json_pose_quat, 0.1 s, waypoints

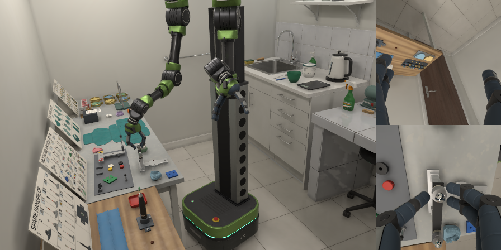R 556 -40 917, -12 3 -99, -96 26 12, 23, tips 0 -21 146, 12 20 147, -12 19 147. L 390 563 1230, 41 46 -79, -38 87 30, 126, tips 0 75 145, 12 -74 147, -12 -74 147. Base. Camera 1191 1431 1705, -51 -76 -40, -81 59 -8
{"right": {"position": [0.556, -0.040, 0.917], "rotation": [0.037, 0.605, -0.794, -0.046], "gripper": 0.023, "thumb": [0.000, -0.021, 0.146], "index": [0.012, 0.020, 0.147], "middle": [-0.012, 0.019, 0.147]}, "left": {"position": [0.390, 0.563, 1.230], "rotation": [0.252, -0.150, 0.934, 0.204], "gripper": 0.126, "thumb": [0.000, 0.075, 0.145], "index": [0.012, -0.074, 0.147], "middle": [-0.012, -0.074, 0.147]}, "base": [0.000, 0.000, 0.000]}

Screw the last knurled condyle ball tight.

{"right": {"position": [0.558, -0.039, 0.916], "rotation": [0.039, 0.766, -0.641, -0.033], "middle": [-0.012, 0.020, 0.147]}, "left": {"position": [0.390, 0.562, 1.230]}, "base": [0.000, 0.000, -0.001]}
